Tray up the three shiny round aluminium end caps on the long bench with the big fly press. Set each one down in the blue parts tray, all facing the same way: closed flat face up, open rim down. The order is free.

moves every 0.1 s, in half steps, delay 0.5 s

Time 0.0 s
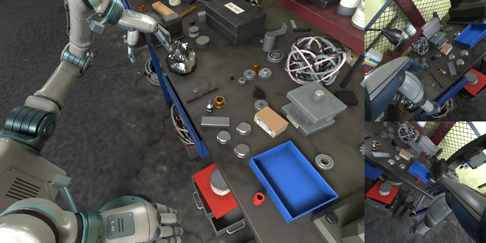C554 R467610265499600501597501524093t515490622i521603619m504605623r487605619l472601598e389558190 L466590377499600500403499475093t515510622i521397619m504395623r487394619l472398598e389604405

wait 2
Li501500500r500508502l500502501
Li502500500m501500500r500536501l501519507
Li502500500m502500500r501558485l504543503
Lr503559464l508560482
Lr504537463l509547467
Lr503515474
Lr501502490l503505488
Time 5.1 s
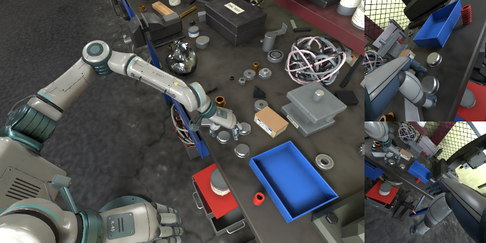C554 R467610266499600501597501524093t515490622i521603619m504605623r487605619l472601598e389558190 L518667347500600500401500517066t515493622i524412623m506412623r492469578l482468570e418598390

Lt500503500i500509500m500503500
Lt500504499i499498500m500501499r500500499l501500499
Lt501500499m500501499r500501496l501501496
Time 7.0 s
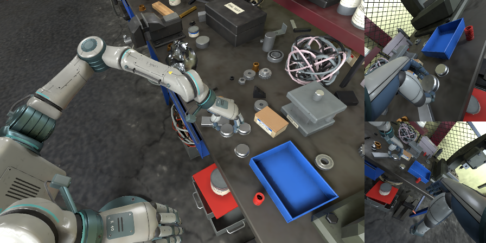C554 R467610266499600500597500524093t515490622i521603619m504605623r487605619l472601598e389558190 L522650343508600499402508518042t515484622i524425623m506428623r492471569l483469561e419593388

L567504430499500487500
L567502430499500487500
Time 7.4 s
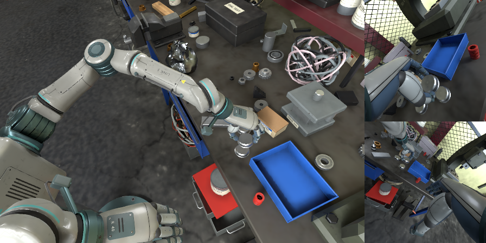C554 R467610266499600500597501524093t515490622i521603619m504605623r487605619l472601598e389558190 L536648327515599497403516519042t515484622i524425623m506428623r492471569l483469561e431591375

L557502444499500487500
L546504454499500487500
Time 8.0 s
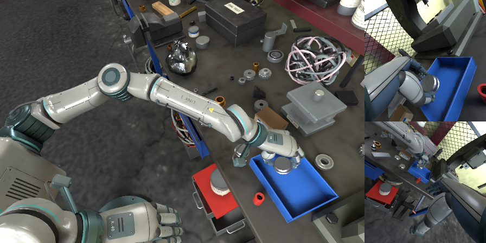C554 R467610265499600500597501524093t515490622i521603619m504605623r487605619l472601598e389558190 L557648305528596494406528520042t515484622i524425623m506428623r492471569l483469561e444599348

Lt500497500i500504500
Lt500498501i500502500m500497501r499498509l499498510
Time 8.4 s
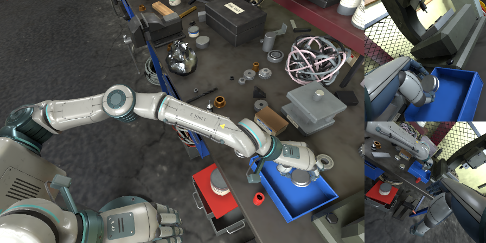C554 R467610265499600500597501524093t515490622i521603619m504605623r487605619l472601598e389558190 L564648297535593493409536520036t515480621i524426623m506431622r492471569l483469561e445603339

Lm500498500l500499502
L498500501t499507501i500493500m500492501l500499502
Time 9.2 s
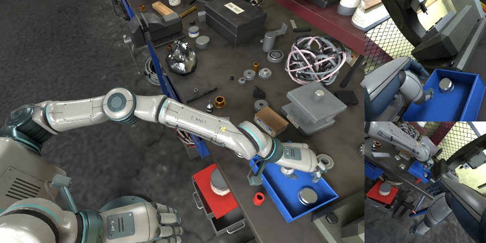C554 R467610265499600501597501524093t515490622i521603619m504605623r487605619l472601598e389558190 L564648297536593493409537520039t515479622i524425623m506425623r491468578l481468570e445602340

L431502570502498517500
L433502570504498517500
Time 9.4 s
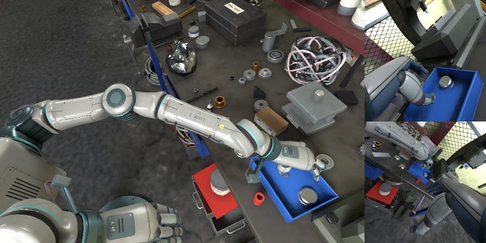C554 R467610265499600501597501524093t515490622i521603619m504605623r487605619l472601598e389558190 L561648300533594493408534519063t515491622i524413623m506414623r491468579l481468571e444598347

L436502567504500517500
L443506556502500517500
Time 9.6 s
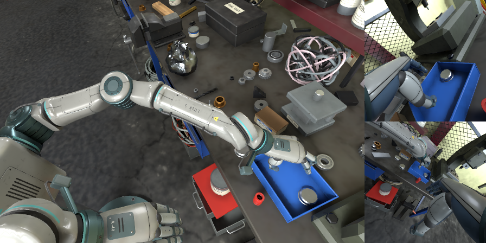C554 R467610265499600501597501525093t515490622i521603619m504605623r487605619l472601598e389558190 L555648307528596495406528519066t515493622i524412623m506412623r491468579l482468570e441594356

L456518545503498519500
L474526531503498519500
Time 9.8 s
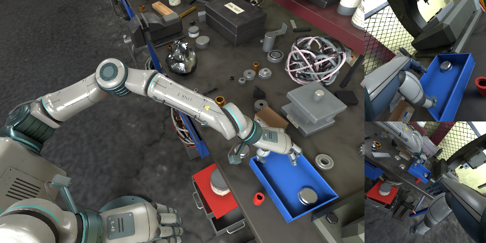C554 R467610265499600501597501524093t515490622i521603619m504605623r487605619l472601598e389558190 L548648314522597495404523519066t514493622i524412623m506412623r491468579l482468570e437592365

L488526516502500515500
L497520503501500511500
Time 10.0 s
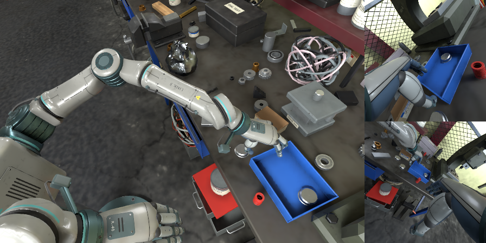C554 R467610266499600501597501525093t515490622i521603619m504605623r487605619l472601598e389558190 L541649322517599497403517518066t514493622i524412623m506412623r491468579l482468570e432591372

L500510500
L500502500501500502500
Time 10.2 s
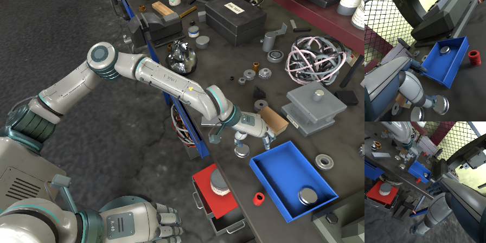C554 R467610266499600501597500524093t515490622i521603619m504605623r487605619l472601598e389558190 L535650328511599498402511517066t514493622i524412623m506412623r491468579l482468570e429590376

Le502506500
hold
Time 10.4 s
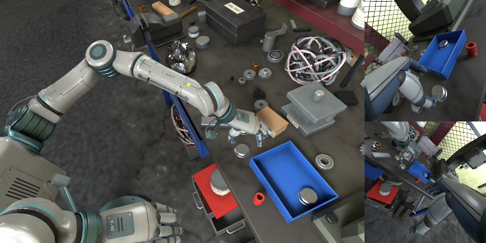C554 R467610266499600501597501524093t515490622i521603619m504605623r487605619l472601598e389558190 L532653331504600499402504517066t514493622i524412623m506412623r491468579l482468570e429591376

hold
L501514502
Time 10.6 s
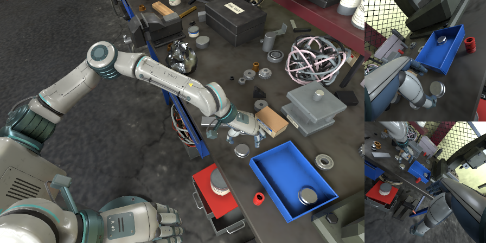C554 R467610265499600501597501524093t515490622i521603619m504605623r487605619l472601598e389558190 L532655331501600500401501517066t514493622i524412623m506412623r491468579l482468570e430591376

L503526503
L503538503
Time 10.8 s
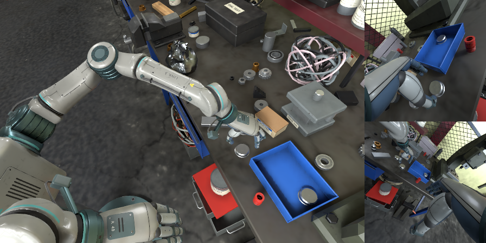C554 R467610265499600501597501524093t515490622i521603619m504605623r487605619l472601598e389558190 L532655331500600500401500517066t514493622i524412623m506412623r491468579l482468570e430592376

L501544502
L500538500500498500500
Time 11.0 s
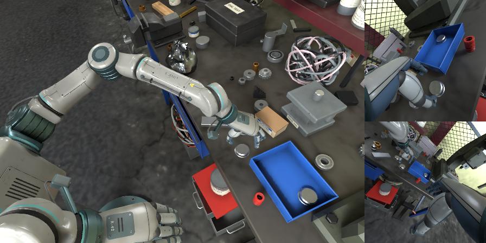C554 R467610266499600500597501524093t515490622i521603619m504605623r487605619l472601598e389558190 L532655331500600500401500517066t514493622i524412623m506412623r491468579l482468570e430592376

L500530498
L500520500
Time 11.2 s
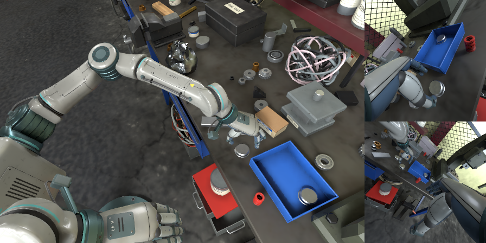C554 R467610265499600501597501524093t515490622i521603619m504605623r487605619l472601598e389558190 L532657331500600500401500517066t514493622i524412623m506412623r491468579l482468570e431593375

L500512500
L500506500
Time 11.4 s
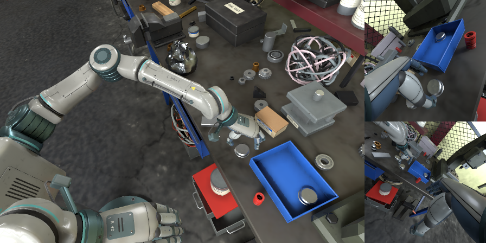C554 R467610265499600501597501524093t515490622i521603619m504605623r487605619l472601598e389558190 L532661332500600500401500517066t514493622i524412623m506412623r491468579l482468570e431594375

hold
hold
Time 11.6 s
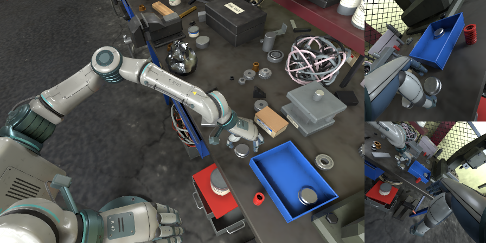C554 R467610266499600500597501524093t515490622i521603619m504605623r487605619l472601598e389558190 L532665332500600500401500516066t514493622i524412623m506412623r491468579l482468570e432595374

Lt501493500i500506500m500506500
Lt501487500i500513500m500512500
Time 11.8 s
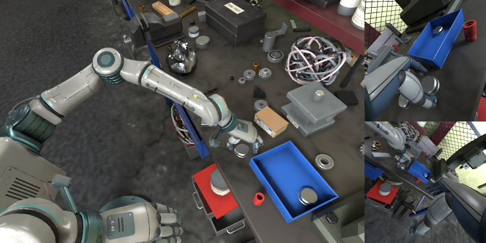C554 R467610265499600501597501524093t515490622i521603619m504605623r487605619l472601598e389558190 L532667332500600500401500516066t514493622i524412623m506412623r491468579l482468570e432596374

Li500512500m500512500
Li500511500m500511500
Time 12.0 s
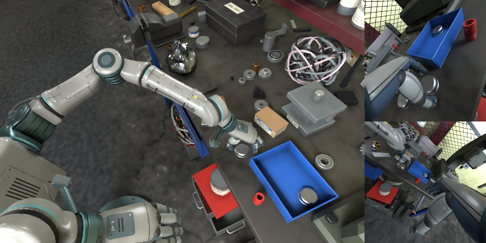C554 R467610265499600501597501524093t515490622i521603619m504605623r487605619l472601598e389558190 L532667332500600500401500516066t514493622i524412623m506412623r491468579l482468570e432596374

Lt500503500i501500500
Lt500504499i500501500m500501499r500500499
Lt500498499i499502500m500501499r500501496l501501497
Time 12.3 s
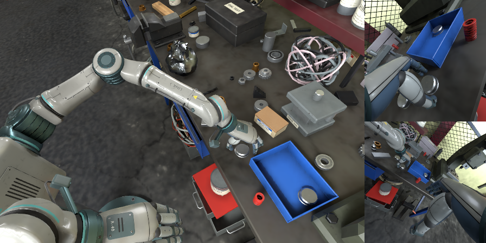C554 R467610265499600501597501524093t515490622i521603619m504605623r487605619l472601598e389558190 L532667332500600500401500516060t515490622i524416623m506416623r491468579l482468570e432596374

Ll501501496
Lt500495499i500505499m500505499r500501496
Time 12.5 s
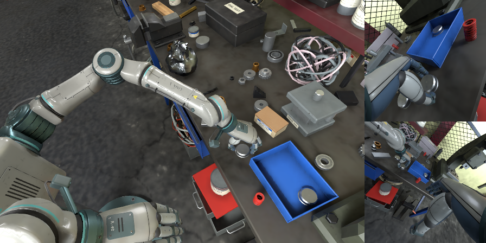C554 R467610265499600501597501524093t515490622i521603619m504605623r487605619l472601598e389558190 L532667332500600500401500516045t515484623i524423623m506424623r491468579l482468570e432596374

Lt500494499i500506499m500507499r500501496l501501496
Li500506499r500501496
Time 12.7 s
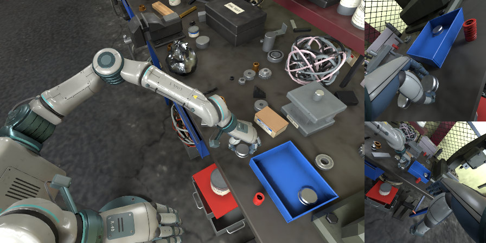C554 R467610265499600501597501524093t515490622i521603619m504605623r487605619l472601598e389558190 L532667332500600500401500516046t515486623i524424623m506426624r491468579l482468570e432596374

L500498500r500501496l501500497
L500482500m500505499r500501496
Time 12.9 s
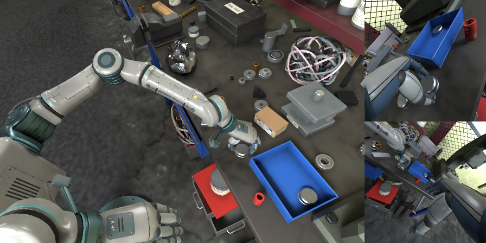C554 R467610265499600501597501524093t515490622i521603619m504605623r487605619l472601598e389558190 L532667332500600500401500516046t515486622i523425623m506426623r491469576l482469568e432596374

L500464500499502498500r500501496l501499498e491494510
L503438497498502493500e488490514
L508424492498500491500
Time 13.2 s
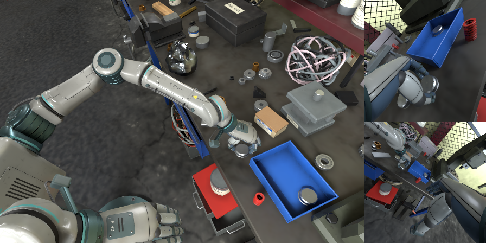C554 R467610265499600501597501524093t515490622i521603619m504605623r487605619l472601598e389558190 L532667332500600500401500516044t515485622i524426623m506427623r491470573l482469565e432596374

L530432468499500489500
L553452443499502489500
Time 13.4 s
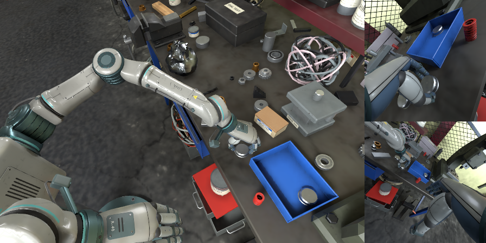C554 R467610265499600501597501524093t515490622i521603619m504605623r487605619l472601598e389558190 L532667332500600500401500516044t515486622i524427623m506428623r491470571l483469563e432595374

L569478428498502491500r500499498
L576496426499502489500
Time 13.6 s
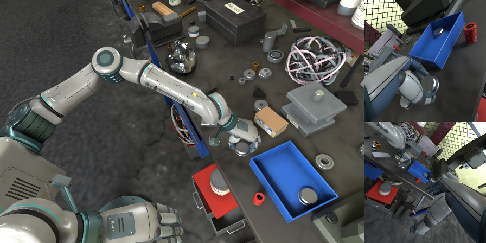C554 R467611265499600501597501524093t515490622i521603619m504605623r487605619l472601598e389558190 L532662332501600500401501517044t515486622i524427623m506428623r491471570l483469561e431594376

L573502429499502487500
L565500436499500487500
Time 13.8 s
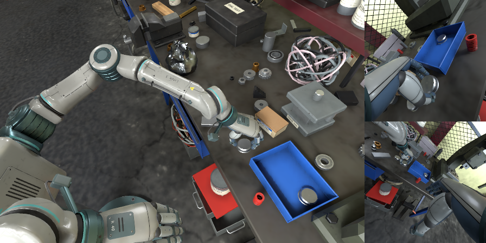C554 R467610266499600500597501524093t515490622i521603619m504605623r487605619l472601598e389558190 L534653330505600499402506517044t515486622i524427623m506428623r491471569l483469561e431592374

L554502447499500487500
L542502457499500489500
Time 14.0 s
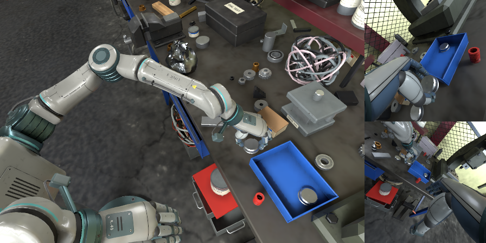C554 R467610266499600500597500524093t515490622i521603619m504605623r487605619l472601598e389558190 L541649323509600498402509518044t515486622i524427623m506428623r491471569l483469561e436592366

L529504472499500489500
L518502484498500491500
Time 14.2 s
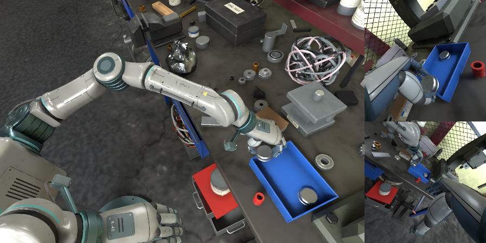C554 R467610265499600500597501524093t515490622i521603619m504605623r487605619l472601598e389558190 L549649314513599497403513519044t515486622i524427623m506428623r492470569l483469561e441594355

L510500494
L502500499500500498500
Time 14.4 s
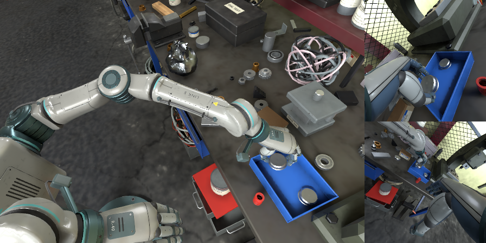C554 R467610266499600500597501524093t515490622i521603619m504605623r487605619l472601598e389558190 L556648307517599496403517519044t515486622i524427623m506428623r492470569l483469560e444598345

hold
hold
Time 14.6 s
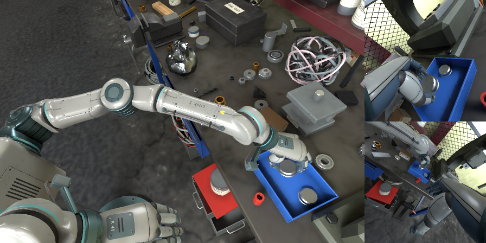C554 R467610265499600500597501524093t515490622i521603619m504605623r487605619l472601598e389558190 L560648303520598495404520519044t515486622i524427623m506428623r492470569l483469560e445601340

L500518498
L500538498
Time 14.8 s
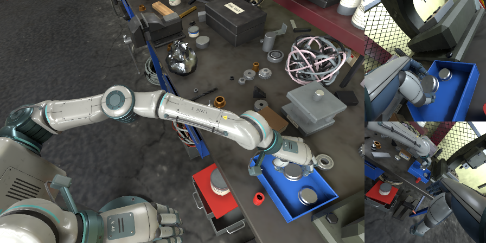C554 R467610265499600500597501524093t515490622i521603619m504605623r487605619l472601598e389558190 L561649302523597495405523519044t515486622i524427623m506428623r492470569l483469560e445602338

L500550498
L500552500t501494499
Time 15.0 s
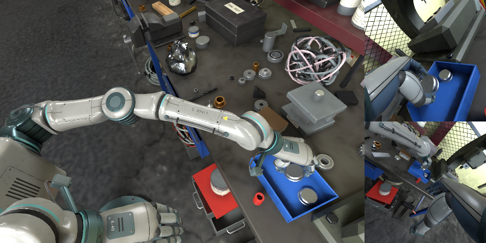C554 R467610265499600500597501524093t515490622i521603619m504605623r487605619l472601598e389558190 L561649302523597495405523519044t515486622i524427623m506428623r492470569l483469560e445601338

L500548500
L500538500
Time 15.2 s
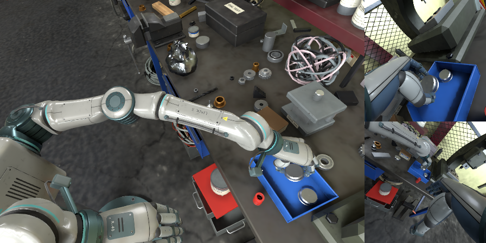C554 R467610265499600501597501524093t515490622i521603619m504605623r487605619l472601598e389558190 L561649302523597495405524519044t515486622i524427623m506428623r492470569l483469560e445602338

L500524500
L500516500
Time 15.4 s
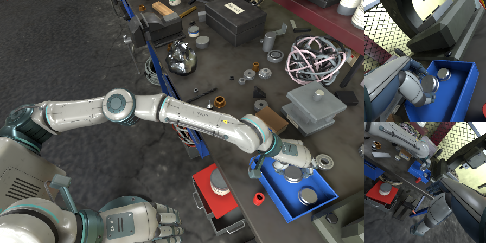C554 R467610265499600501597501524093t515490622i521603619m504605623r487605619l472601598e389558190 L561654301523597495405524519044t515486622i524427623m506428623r492470569l483469560e445605337

hold
hold
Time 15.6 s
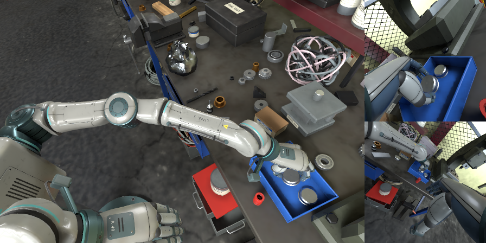C554 R467610265499600501597501524093t515490622i521603619m504605623r487605619l472601598e389558190 L561660301523597495405524519044t516486622i524427623m506428623r492470569l483469560e445607336

hold
Lt500495499i499503500m500504499
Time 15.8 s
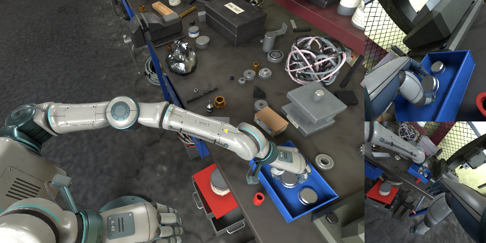C554 R467610265499600501597501524093t515490622i521603619m504605623r487605619l472601598e389558190 L561663301523597495405524519044t516486622i524427623m506428623r492470569l483469560e445609336

L500502500t500498500i500501500m500501500r500500499
L500500500t500501500i500499500m500499500r499500500
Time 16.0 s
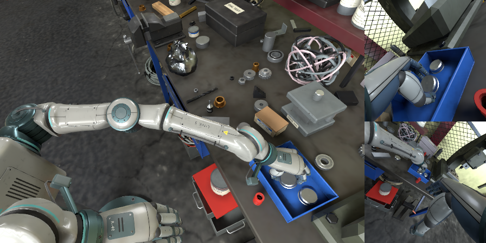C554 R467610265499600501597500524093t515490622i521603619m504605623r487605619l472601598e389558190 L561664301523597495405524519044t516486622i524427623m506428623r492470569l483469560e445609335

L502498500t500504500i500497500m500497500r499500500
Lt500506500i500495500m500495500r500500499
Lt500509499i500490500m500487499r500499503l500500504
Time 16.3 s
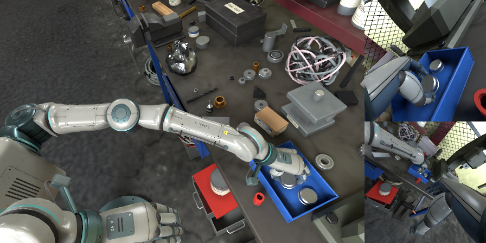C554 R467610265499600501597500524093t515490622i521603619m504605623r487605619l472601598e389558190 L561664301523597495405524519044t516486622i524426623m506428623r492470569l483469560e445609335

Ll500500506
L500500500t499506500m500493500r500498504l499499505
